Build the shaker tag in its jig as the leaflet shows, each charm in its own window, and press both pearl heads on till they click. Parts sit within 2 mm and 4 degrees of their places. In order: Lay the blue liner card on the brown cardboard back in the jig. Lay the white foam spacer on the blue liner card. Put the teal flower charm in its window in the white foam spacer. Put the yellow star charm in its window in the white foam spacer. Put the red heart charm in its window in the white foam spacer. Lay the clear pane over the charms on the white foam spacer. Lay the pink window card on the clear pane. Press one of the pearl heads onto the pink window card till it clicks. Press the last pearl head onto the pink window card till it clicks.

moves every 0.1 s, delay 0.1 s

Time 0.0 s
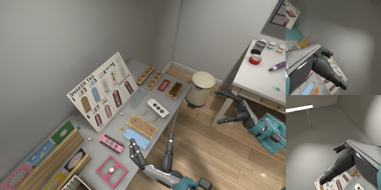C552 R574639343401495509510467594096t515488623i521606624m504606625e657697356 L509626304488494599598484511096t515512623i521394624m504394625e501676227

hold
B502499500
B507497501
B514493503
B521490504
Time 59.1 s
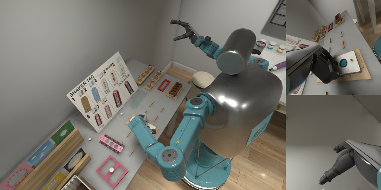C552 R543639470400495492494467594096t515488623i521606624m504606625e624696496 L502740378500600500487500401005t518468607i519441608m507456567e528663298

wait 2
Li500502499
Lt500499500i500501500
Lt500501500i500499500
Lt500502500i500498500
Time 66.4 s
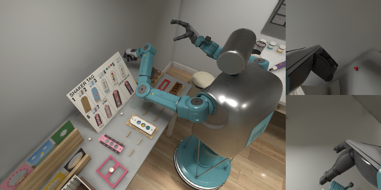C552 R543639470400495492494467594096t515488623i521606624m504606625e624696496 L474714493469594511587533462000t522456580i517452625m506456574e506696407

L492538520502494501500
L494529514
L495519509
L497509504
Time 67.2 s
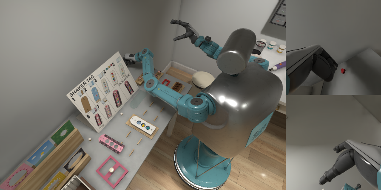C552 R543639470400495492494467594096t515488623i521606624m504606625e624696496 L469732503468594510590534472000t522456580i517452625m506456574e517698418

L499507501500500501500
L498514502
L498516502e502502502
L499513501e501501501
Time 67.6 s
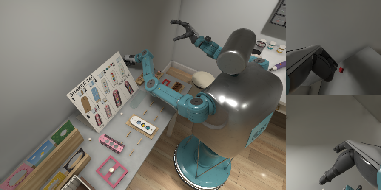C552 R543639470400495492494467594096t515488623i521606624m504606625e624696496 L469736503467594510590534472000t522456580i517452625m506456574e518699418

L499507500
hold
hold
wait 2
L500502500
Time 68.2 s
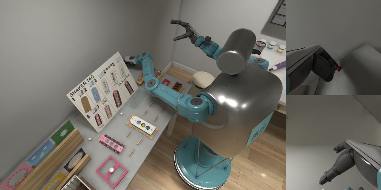C552 R543639470400495492494467594096t515488623i521606624m504606625e624696496 L469738504467594510589534472000t522456580i517452625m506456574e518699418

L500504500
L500506500
L500506500
L500506500
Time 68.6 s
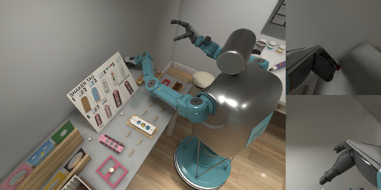C552 R543639470400495492494467594096t515488623i521606624m504606625e624696496 L469740504467594511589534471000t522456580i517452625m506456574e519700418

L500500500
hold
hold
hold
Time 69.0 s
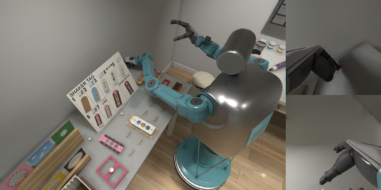C552 R543639470400495492494467594096t515488623i521606624m504606625e624697496 L469740504467594510589534471000t522456580i517452625m506456574e519700419

hold
Li499501500
L503500500
L507501499
L511501498i500501500
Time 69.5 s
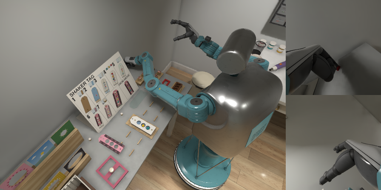C552 R543639470400495492494467594096t515488623i521606624m504606625e624696496 L469739504467594510590534472000t522456580i517452624m506456574e519700418

L512501498i500502499
L512501498i500502499
L512501498
L513501498
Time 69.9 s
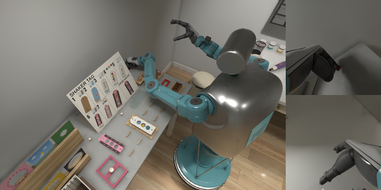C552 R543639470400495492494467594096t515488623i521606624m504606625e624696496 L474740503467594511589535472000t521456580i518455624m506456574e518702417

L513501498
L513501498
L512501498i499498501
L512501498
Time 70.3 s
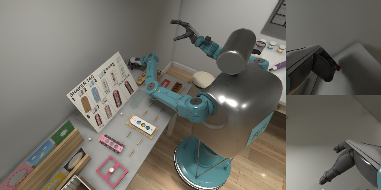C552 R543639470400495492494467594096t515488623i521606624m504606625e624696496 L479740502467594511589535472000t521456580i518455624m506456574e518704416

L511501498i499498501
L509502498i499498501
hold
hold
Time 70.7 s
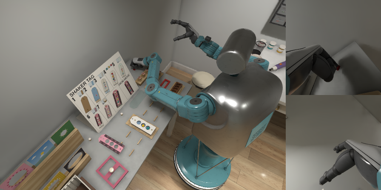C552 R543639470400495492494467594096t515488623i521606624m504606625e624696496 L484740501467594511589535472000t522456580i517451625m506456574e518706415

hold
hold
L500491500
L500482500500501500500
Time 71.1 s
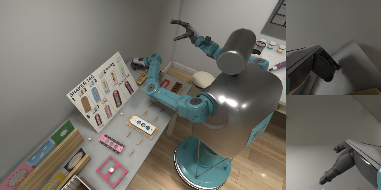C552 R543639470400495492494467594096t515488623i521606624m504606625e624696496 L484740501467594510589534471000t522456580i517452625m506456574e518706415

L499476500499505499500
L499478499497509497500i500499500
L499484499496513495500
L498492498495515494500
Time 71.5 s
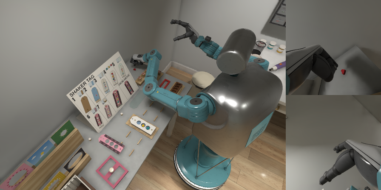C552 R543639470400495492494467594096t515488623i521606624m504606625e624696496 L484731501471595511587531463000t522456580i517453624m506456574e515703414

L498496498495516494500i500498501
L499498498495517494500i500498501
L500498498496517494500
L499499498495516494500
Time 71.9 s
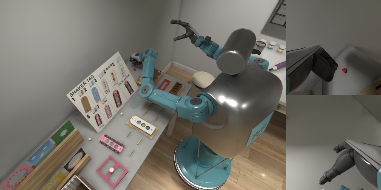C552 R543639470400495492494467594096t515488623i521606624m504606625e624696496 L484729500482598509578520441000t521456580i518453624m506456574e510701409

L499500499495516494500
L499501499495517494500e492492494
L499501498495517494500
L499501498495516494500
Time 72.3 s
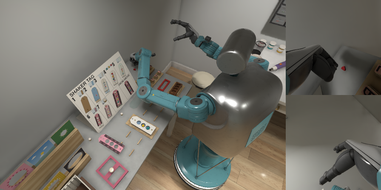C552 R543639470400495492494467594096t515488623i521606624m504606625e624696496 L485729499492600505562509422000t522456580i518452625m506456574e506699406

L500502499496515494500
L500506499497513495500
L499511499498508497500
L500515499
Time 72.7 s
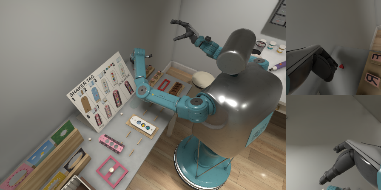C552 R543639470400495492494467594096t515488623i521606624m504606625e624696496 L485731498500600501545501411000t522456580i518452625m506456574e505697406

L501511500
hold
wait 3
Lt499500502i499497501
Lt499502518i498483504
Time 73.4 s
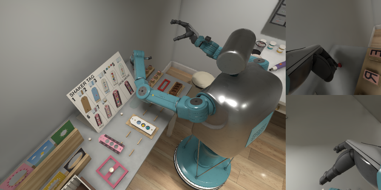C552 R543639470400495492494467594096t515488623i521606624m504606625e624696496 L485735498500600500545500411000t522456580i518452625m506456574e506698406

Lt496519538i497463503
Lt495542541i498453500
Lt495553527i499457496
Lt498539509
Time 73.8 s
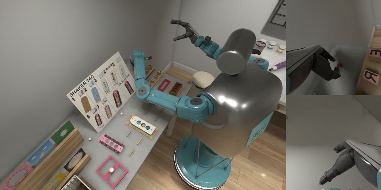C552 R543639470400495492494467594096t515488623i521606624m504606625e624696496 L485735498500600500545500411029t517480621i515414628m506456574e506698406

Lt499521499
Lt500508498
hold
Li501498499
Lt500493501i501506501
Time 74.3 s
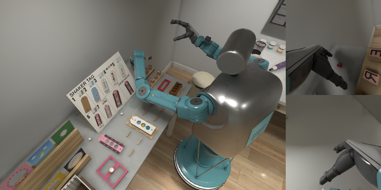C552 R543639470400495492494467594096t515488623i521606624m504606625e624696496 L485734498500600500545500411070t515512623i515396624m506456574e506698406

L499498500t500489501i500512501
L499497500t500488501i500511500
L500495500t500490499
L501495500t500490493i500507491
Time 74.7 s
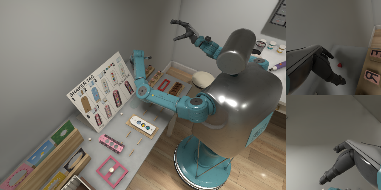C552 R543639470400495492494467594096t515488623i521606624m504606625e624696496 L485734498500600500545500411053t516501624i515409626m506456574e506698406

L500494500t499488486i500511484
L500493500t500489484i500511483
L500492500t501490488i501509489
L500491501t502489493i502510496
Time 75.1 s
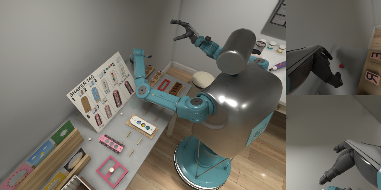C552 R543639470400495492494467594096t515488623i521606624m504606625e624696496 L485731498500600500545500411032t516486611i516422609m506456574e505697406

L500491502t501490497i501509499
L501494504t500495499i500505500
L501500506499501501500i500503500
L501507506i500501500
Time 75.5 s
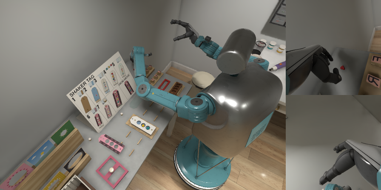C552 R543639470400495492494467594096t515488623i521606624m504606625e624696496 L485728499500600500545500410018t517477606i517431608m506457574e506695407

L501511504
L501512502t500501500i500501500
L500512501t500498499i500503499m500500499
L499511500t500498500i500501500m501500500
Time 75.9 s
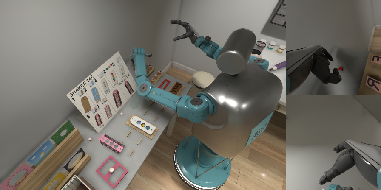C552 R543639470400495492494467594096t515488623i521606624m504606625e624696496 L485732501500600499544500410018t517477606i517432608m506457574e507696409

L499510500i500501500m501500500
L500509500t501499500i500499500m500500501
L501509500i500499500
L500508500
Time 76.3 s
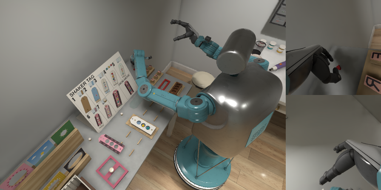C552 R543639470400495492494467594096t515488623i521606624m504606625e624696496 L485736501500600499544500410015t517475606i517433607m507457574e508698409

L500506500
L500505500
L500504500
L500504500
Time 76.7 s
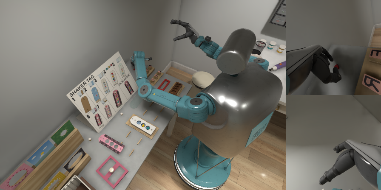C552 R543639470400495492494467594096t515488623i521606624m504606625e624696496 L485739501499600499544500410015t517475606i517432607m506457574e508699408

L500503500
L500502500
hold
hold
hold
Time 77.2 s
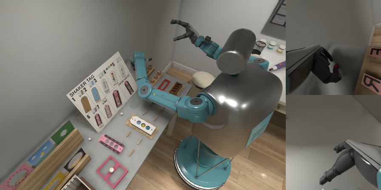C552 R543639470400495492494467594096t515488623i521606624m504606625e624696496 L485740501500600499544500410015t517475606i517432607m506457574e509700408

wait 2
L497504501501498499500
L494507502501496499500
L495510501500496500500
L498509501
L500507500
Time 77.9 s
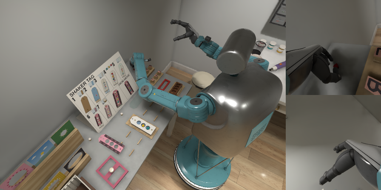C552 R543639470400495492494467594096t515488623i521606624m504606625e624696496 L483743502500600500548500412015t517475606i517432607m506457574e509700409

hold
hold
hold
Lt500496500i500505500
hold
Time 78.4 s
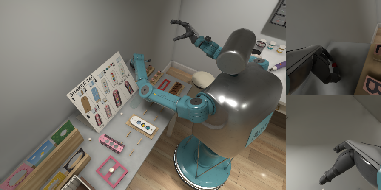C552 R543639470400495492494467594096t515488623i521606624m504606625e624696496 L483744502500600500548500412015t517475606i517432607m506457574e510701409

Lt500496500
Lt500497500i500505500
Li500505500
Lt500498500
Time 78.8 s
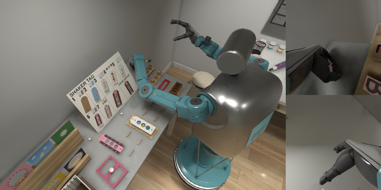C552 R543639470400495492494467594096t515488623i521606624m504606625e624696496 L483744502500600500548500412008t517470606i518437608m506457574e510701409

Lt500497500i501505500
Lt500497500i500505500
Lt500500499i500501499
Lt501498498i501503497m500500497
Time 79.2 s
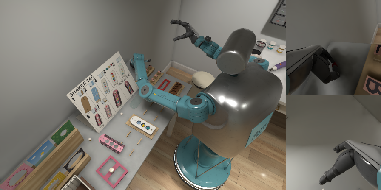C552 R543639470400495492494467594096t515488623i521606624m504606625e624696496 L483744502500600500548500412005t517469607i518441609m506457574e510701409

hold
Lt500496499i501505498m500500497
Lm500500497
Lt499498499i500504498m500500497
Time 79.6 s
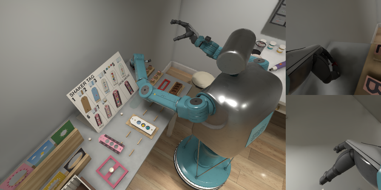C552 R543639470400495492494467594096t515488623i521606624m504606625e624696496 L483744501500600500548500412004t519468606i519441608m506457572e510701409

Lt499499499i500504498m500500497
Lm500500497
hold
hold
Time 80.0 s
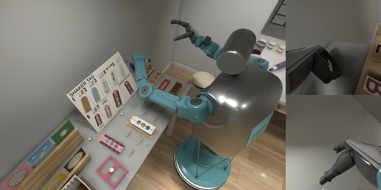C552 R543639470400495492494467594096t515488623i521606624m504606625e624696496 L483744502500600500548500412004t518468606i518441608m506456568e510701409

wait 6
Li501504498m500500501
hold
hold
hold
L500498500
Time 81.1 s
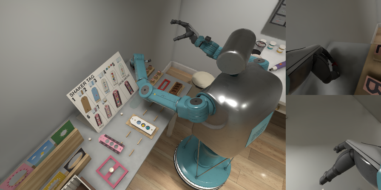C552 R543639470400495492494467594096t515488623i521606624m504606625e624696496 L483744502500600500548500412004t518468606i518441608m506457568e510701409

L500496500
L500493500
L500492500
L500494500
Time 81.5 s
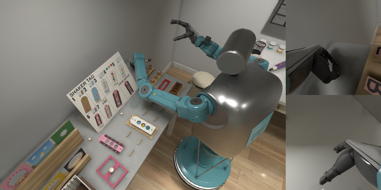C552 R543639470400495492494467594096t515488623i521606624m504606625e624696496 L483742501500600500548500412004t518468606i519441608m506457568e510700409

hold
hold
hold
L500491498
L501480495e492492494
